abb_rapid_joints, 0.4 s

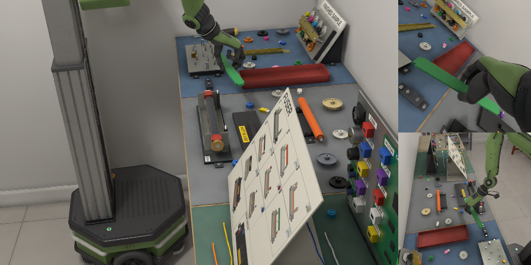R joints -50 130 131 -36 125, 425 -276 113, -1 0 -100, 99 12 -1, 24, tips 15 27 124, 24 66 125, 7 66 125, -10 43 55. Torso joints 748. Base. Camera 158 -1817 843, 8 84 -53, 99 -14 -6
MoveAbsJ [-50.3,130.4,131.1,-35.7,124.7], vmax, fine, tool0;
g_MoveTo 23.6;
Set_thumb [15.1,27.4,124.1];
Set_index [24.1,66.0,125.2];
Set_middle [6.6,66.0,125.2];
Set_ring [-10.2,43.2,55.3];
Set_torso [747.6];
Set_base [0.0,0.0,0.0];

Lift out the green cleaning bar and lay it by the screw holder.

MoveAbsJ [-49.3,129.1,131.8,-36.0,123.5], vmax, fine, tool0;
g_MoveTo 9.2;
Set_thumb [15.7,37.6,121.8];
Set_index [22.7,61.0,124.0];
Set_middle [6.3,60.8,123.4];
Set_ring [-10.2,43.3,55.3];
Set_torso [699.8];
Set_base [0.1,0.0,0.0];
